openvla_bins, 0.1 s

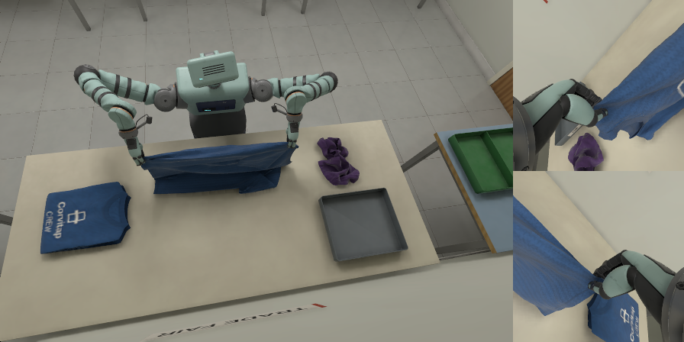R -461 -49 1038, -6 40 92, 16 91 -38, 2, tips 14 34 103, 18 49 105, 5 49 105. L 141 -121 1112, -6 40 91, -16 -91 39, 0, tips 15 -38 102, 18 -51 106, 5 -48 105. Base. Camera 1202, 6 -40 -92

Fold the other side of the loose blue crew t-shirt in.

128 128 128 128 128 128 0 128 128 128 128 128 128 128 128 128 128 128 128 128 128 128 0 128 128 128 128 128 128 128 128 128 128 128 128
